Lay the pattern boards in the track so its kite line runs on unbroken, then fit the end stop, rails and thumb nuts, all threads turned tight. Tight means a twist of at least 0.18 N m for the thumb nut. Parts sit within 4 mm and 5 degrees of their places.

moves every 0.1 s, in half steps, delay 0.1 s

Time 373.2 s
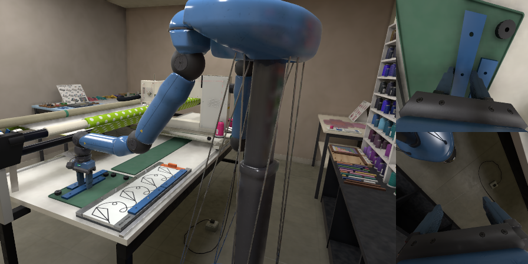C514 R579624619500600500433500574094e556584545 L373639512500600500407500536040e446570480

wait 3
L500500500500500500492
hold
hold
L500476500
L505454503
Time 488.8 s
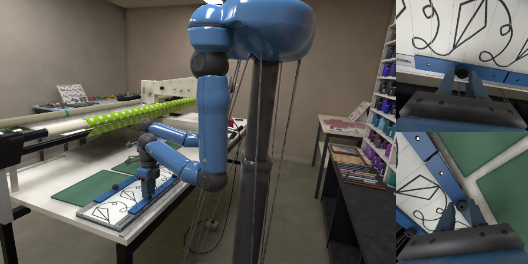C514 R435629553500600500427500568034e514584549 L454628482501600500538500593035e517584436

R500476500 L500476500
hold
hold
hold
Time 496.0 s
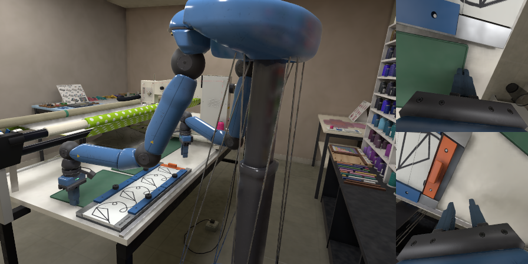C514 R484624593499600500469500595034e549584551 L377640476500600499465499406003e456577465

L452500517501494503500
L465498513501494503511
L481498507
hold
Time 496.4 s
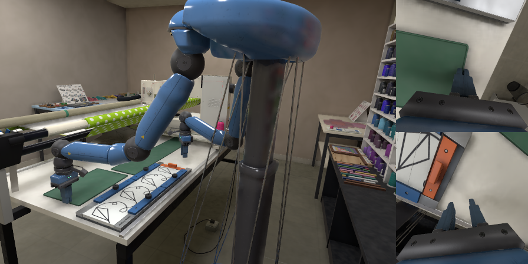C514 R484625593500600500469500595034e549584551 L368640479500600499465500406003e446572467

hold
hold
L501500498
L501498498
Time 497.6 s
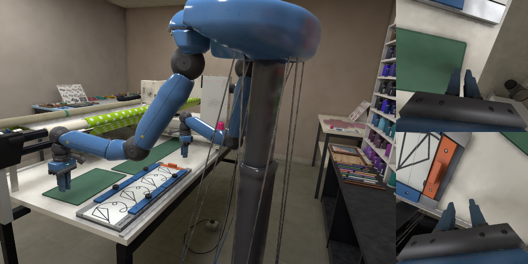C514 R484625593500600500469500595034e549584551 L367625480499600500467500406014e446572467

L500496500
hold
hold
hold
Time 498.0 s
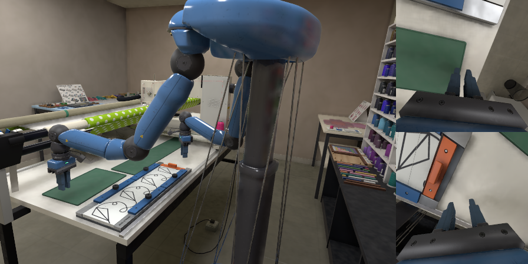C514 R484625593500600500469500595034e549584551 L367624479499600500467500406014e446572467

L519502516499500502540
L540504536500500504540
L567506560503502508540
L587506578505502509540
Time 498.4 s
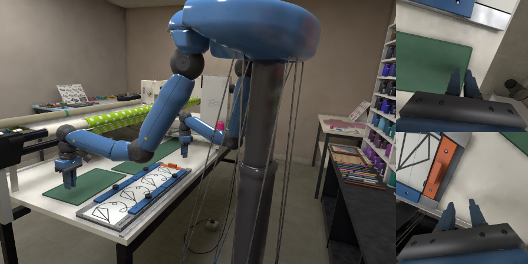C514 R484625593500600500469500595034e549584551 L373625485497600500467499406014e450575468

L599508586505500509540
L595510584504500511540
L584524575505502509540
L568538562504502506500
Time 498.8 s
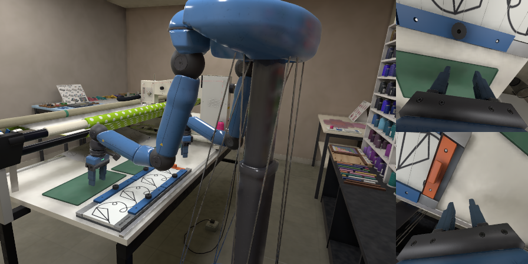C514 R484625593500600500469500595034e549584551 L394627503489599503466499406061e470582469

L539548536
L512550512502500501500
L502540501
L500526500
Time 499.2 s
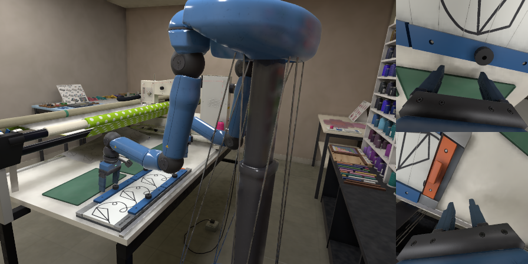C514 R484625593500600500469500595034e549584551 L401637510487599504466499406080e478583468

L500512500
hold
L500500500
hold
hold
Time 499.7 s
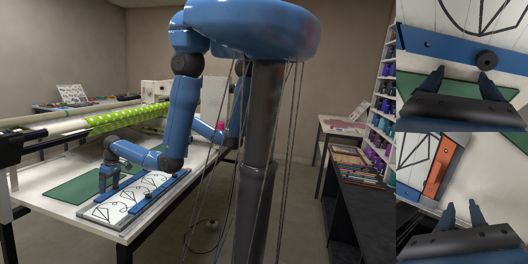C514 R484625593500600500469500595034e549584551 L401640510487599505466500406080e478583468

L492498503
L481498507
L471500511
L460500515
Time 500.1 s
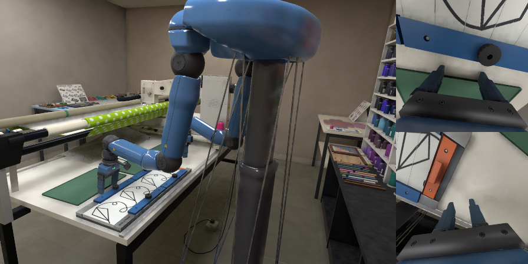C514 R484625593500600500469500595034e549584551 L399640511487599504466500406080e477583469

L449500520
L438498524500498500500
L434498524
L436500523
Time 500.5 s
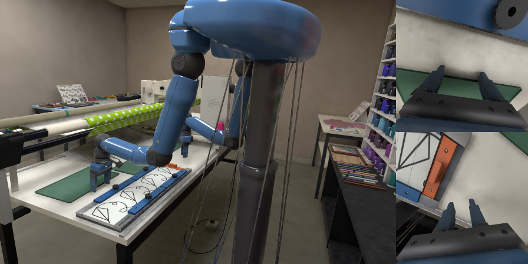C514 R484625593500600500469500595034e549584551 L385640516487599504466500406080e463579476

L438500524
L436498523501498503500
L436498523
L440498525
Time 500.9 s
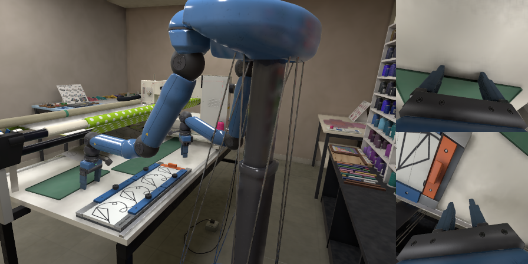C514 R484625593500600500469500595034e549584551 L373640521487599504467500406080e453574481

L449498520500500500500
L458498514
L474498508
L489498506
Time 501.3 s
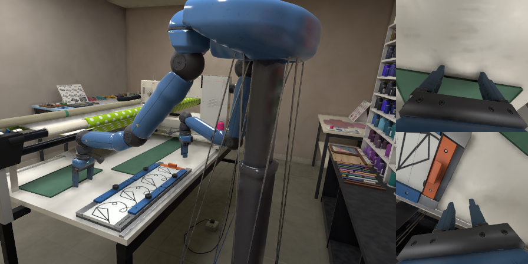C514 R484625593500600500469500595034e549584551 L363640525487599504467500406080e440565486

L497500503
L497500501
hold
hold
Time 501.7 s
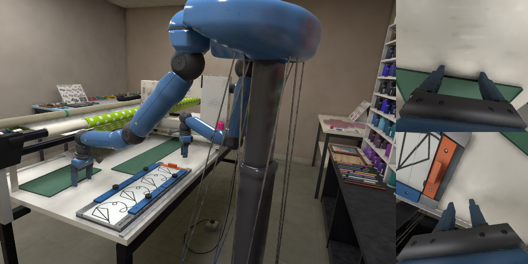C514 R484625593500600500469500595034e549584551 L362640525487599504467500406080e439563487

hold
L520490494
L544474492
L569450499498502495500
L585430517496504489500
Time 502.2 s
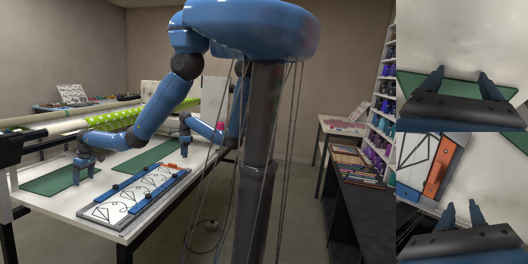C514 R483625593500600500469500595034e549584551 L366637524487599504467500406080e444567485

L586440551496504489500
L582460584496504489500
L573482604497504492500
L566494614496502494500
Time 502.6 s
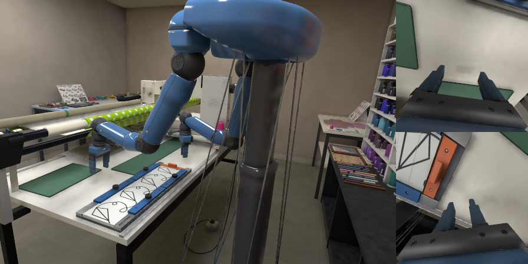C514 R484624593500600500469500595034e549584551 L384625534494600502465500407080e453572487

L563500615498502495500
L561500615501502494500
L558504604500502496500
L549510589500502496500
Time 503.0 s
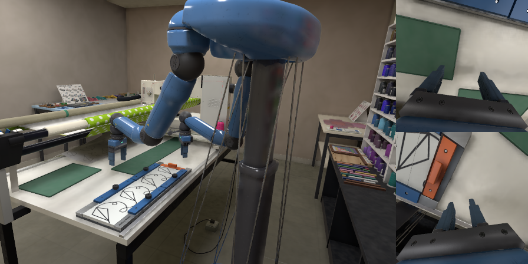C514 R484625593500600500469500595034e549584551 L398625560498600500463499407080e454566501

L534522560
L517528530501502498500
L505524509
L499512502
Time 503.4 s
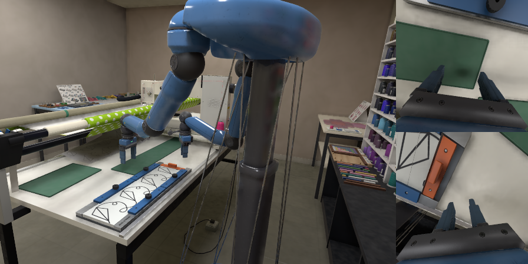C514 R484625593500600500469500595034e549584551 L406629574500600499462499408080e454560510

hold
hold
hold
L501516498
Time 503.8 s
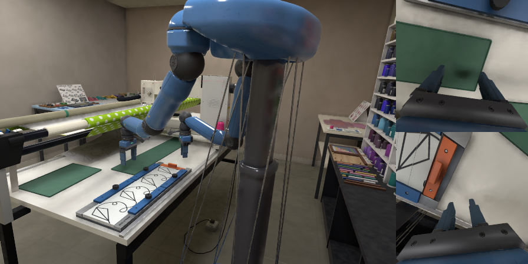C514 R484625593500600500469500595034e549584551 L406631574500600500462500408080e454559511

L499530497500498500500
L499530497
L499524497
L500520500
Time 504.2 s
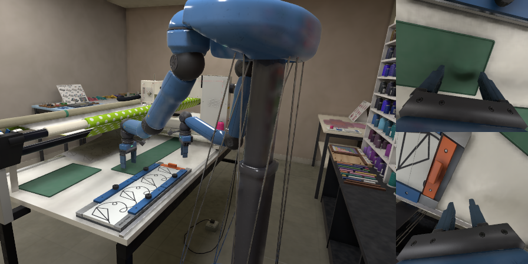C514 R484625593500600500469500595034e549584551 L406636574500600500462500407080e453559511

L500518500
L502510501
hold
L500500500
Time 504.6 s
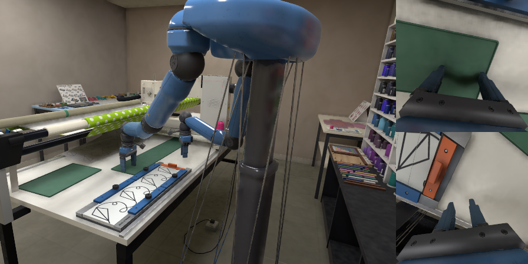C514 R484625593500600500469500595034e549584551 L406640573500600500462500407080e452557512

hold
hold
L497498492
L492500483
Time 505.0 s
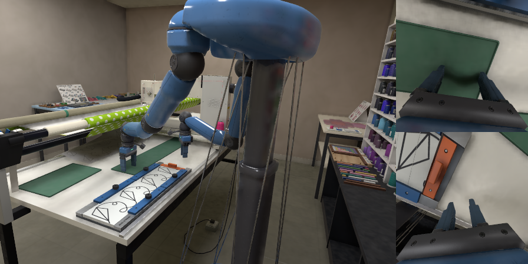C514 R484625593500600500469500595034e549584551 L406640573500600500462500407080e452557512

L489500471
L483500457
L478500443
L475500435
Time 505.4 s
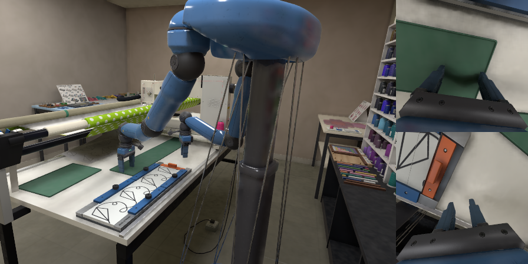C514 R484625593500600499470500595034e549584551 L404640568500600500462500407079e453561508

L474502433
L474502433
L474502433
L474500433
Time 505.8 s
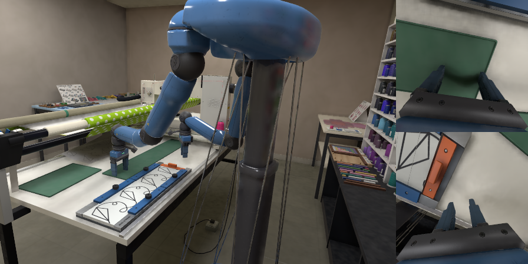C514 R484625593500600500469500595034e549584551 L398640553500600501462501407079e454568496

L473500435
L475498435
L475500435
L475500435
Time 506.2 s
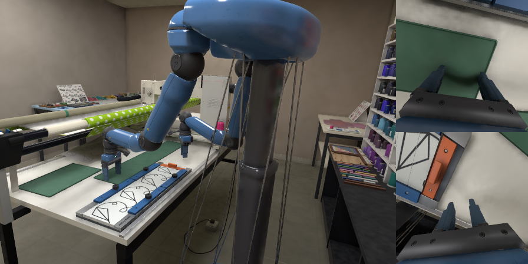C514 R484625593500600500469500595034e549584551 L393640541500600500462500407079e454571491

L475500435
L473500435
L475500435
L475500435
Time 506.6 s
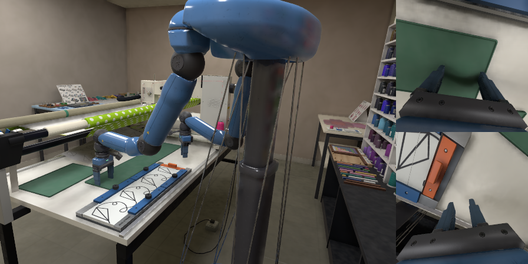C514 R484625593500600500469500595034e549584551 L388640528500600501462501407079e454573484

L475500435
L473500435
L475500435
L475500435
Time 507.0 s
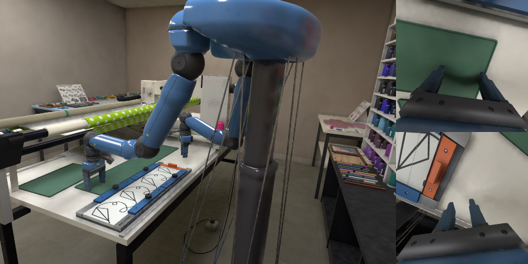C514 R484625593500600500469500595034e549584551 L382640514500600501462501407079e453574479

L473498435
L474500437
L477500450
L485498462
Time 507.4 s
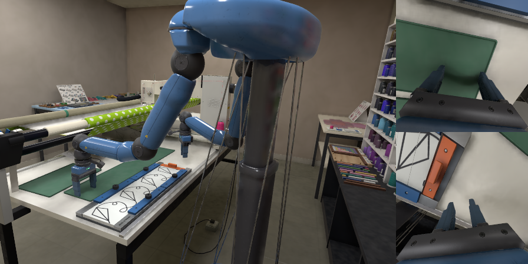C514 R484625593500600500469500595034e549584551 L376640500500600500462501407079e451574474

L491490481
L499478497
L501454503
L503438503
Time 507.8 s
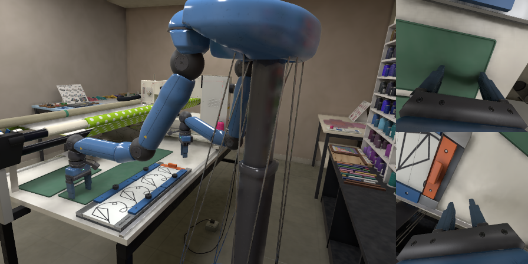C514 R484625593500600500469500595034e549584551 L374638496500600500463500407080e451574473

L501442503
L501458503
L500476500
L500490500
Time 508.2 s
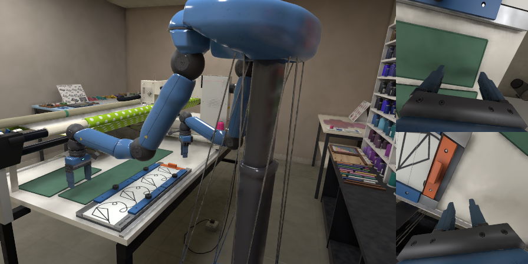C514 R484625593500600500469500595034e549584551 L375626496500600500462500407080e451574473

L500496500
hold
hold
L500500500
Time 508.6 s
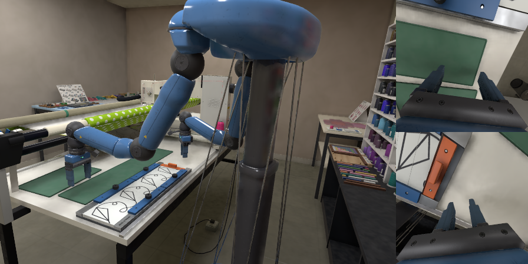C514 R484625593500600500469500595034e549584551 L375624497500600500462500407080e451574473

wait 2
R516498508500506500526 L516498490500498500500
R537498515500514500500 L533498476500494500500
R561496526500524500500 L553496461500490500500
R577494534500530500500 L567494452500490500500
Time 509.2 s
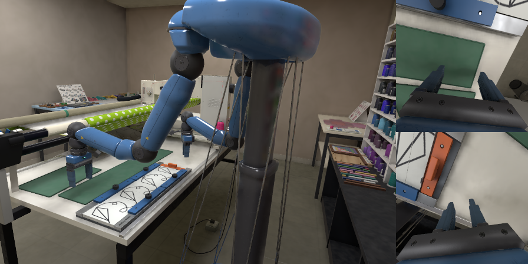C514 R487624595500600500474500597038e551584550 L378624494500600500464500407080e454576471

R580494533500530500500 L570496449500488500500
R574496530501528498500 L564496453500488500500
R554498525501522498500 L548498463498492499500
R532498517501514498500 L530500479498496499500
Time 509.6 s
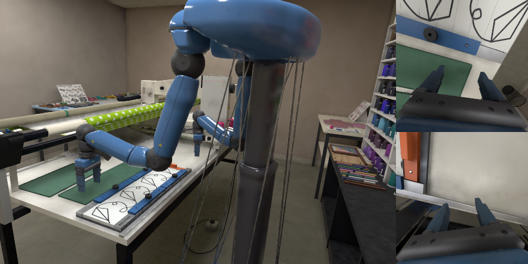C514 R504623602499600499497501600060e557584545 L393623483499600500473500404080e469582466

R516500508 L513500491
L502500496
hold
hold
